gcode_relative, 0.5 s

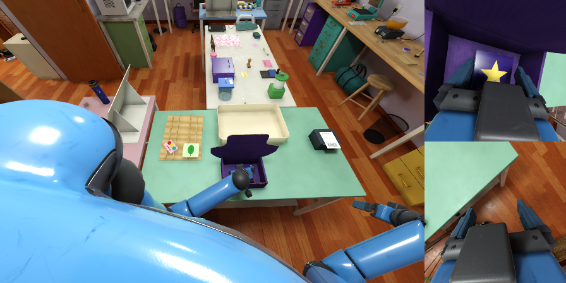R 488 -460 174, 42 0 -91, 0 -100 0, 94. L 469 51 55, 58 5 -81, 48 -83 29, 94. Base. Head 28 56. Camera 93 33 838, 49 26 -83, 47 -88 0

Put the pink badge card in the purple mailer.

T2 G91 G1 X-5.4 Y10.2 Z34.9
